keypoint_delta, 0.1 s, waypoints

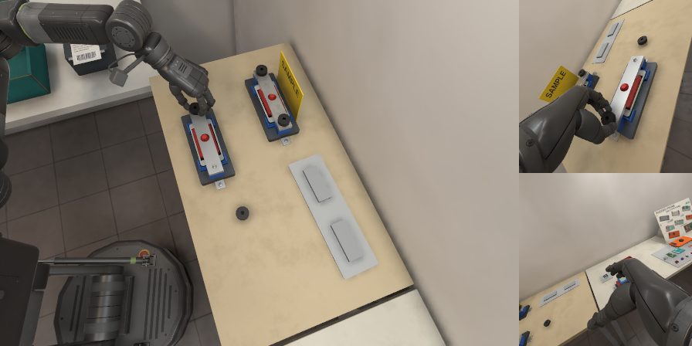R -126 361 -248, 35 60 72, 92 -7 -39, 96, tips 15 -12 123, 21 106 124, 4 106 125, -13 107 122, -28 104 102. L -144 611 418, 0 100 0, -94 0 33, 21, tips 19 -29 124, 24 -65 125, 5 -64 125, -10 -43 56, -22 -42 51. Camera 1525, 3 93 37, 100 -3 0

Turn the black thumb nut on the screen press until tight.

R501500500 L500500500513500495485500505t495487495i499507498m500506498r500500500l501500500
